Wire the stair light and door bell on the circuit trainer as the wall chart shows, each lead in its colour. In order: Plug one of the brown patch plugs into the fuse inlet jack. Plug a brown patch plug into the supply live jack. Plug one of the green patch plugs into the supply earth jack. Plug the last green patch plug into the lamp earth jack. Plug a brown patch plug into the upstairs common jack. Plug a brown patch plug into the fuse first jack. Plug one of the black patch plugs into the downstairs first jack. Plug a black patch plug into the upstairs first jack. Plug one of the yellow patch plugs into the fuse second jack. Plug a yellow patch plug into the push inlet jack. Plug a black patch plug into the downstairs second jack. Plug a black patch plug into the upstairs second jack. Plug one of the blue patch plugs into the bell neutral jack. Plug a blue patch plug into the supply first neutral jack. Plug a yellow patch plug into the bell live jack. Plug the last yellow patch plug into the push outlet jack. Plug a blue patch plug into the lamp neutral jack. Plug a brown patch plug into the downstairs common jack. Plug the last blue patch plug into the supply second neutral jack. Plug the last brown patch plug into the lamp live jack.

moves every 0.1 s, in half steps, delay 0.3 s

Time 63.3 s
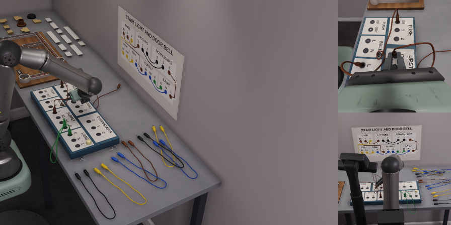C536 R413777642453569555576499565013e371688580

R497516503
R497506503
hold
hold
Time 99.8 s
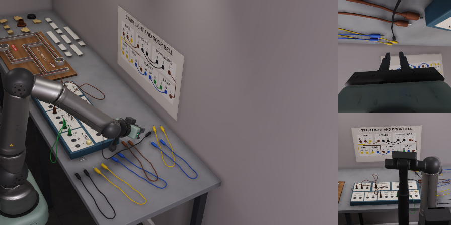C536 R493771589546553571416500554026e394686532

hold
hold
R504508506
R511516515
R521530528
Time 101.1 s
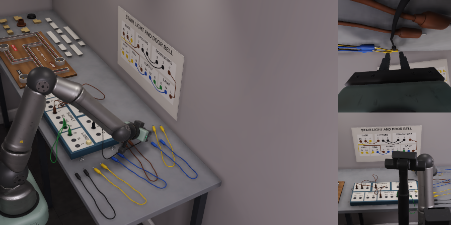C536 R502787602544553572415500553026e410694550

hold
R498500499500500500474
hold
R500500500
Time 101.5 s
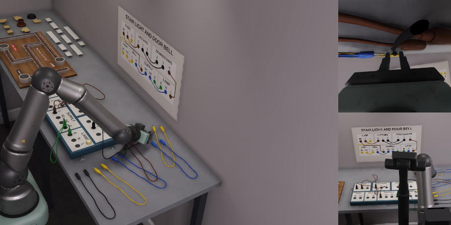C536 R502788603545553572415500553026e411695551

hold
hold
hold
hold
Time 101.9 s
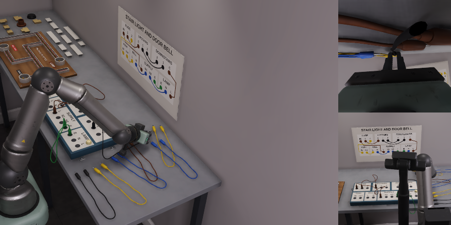C536 R502788603545553572415500553012e410695551

hold
R501500498
hold
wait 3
R500486500497496501500
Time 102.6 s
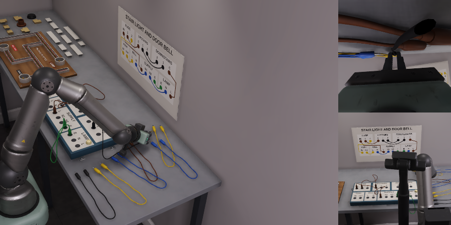C536 R502788602545553572415500553012e411695551

R497470501492492503500
R494450504486482507500
R491434507478472510500
R484424506473466513500
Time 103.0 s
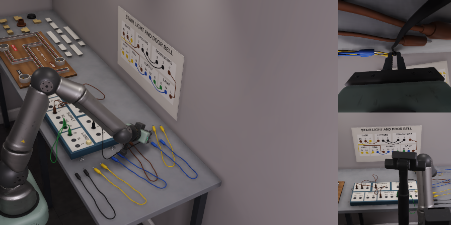C536 R502785602542555572414500550012e409694549

R472422510469462511500
R462428512468462508500
R452432517466462508500
R443442522465462505500
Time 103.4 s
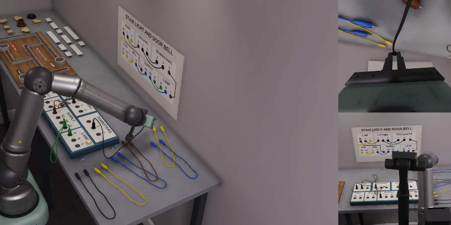C536 R498769604520571568404500528012e405692546

R437452526467462501500
R433464526470464500500
R431472525470466498500
R430480527471468497500
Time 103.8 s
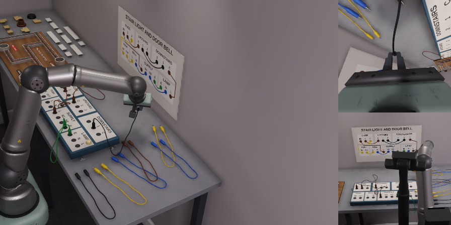C536 R484755610498588547400501496012e402691548

R432488528474468495500
R432494528474468494500
R433498526475468492500e473500517
R433498526476470490500
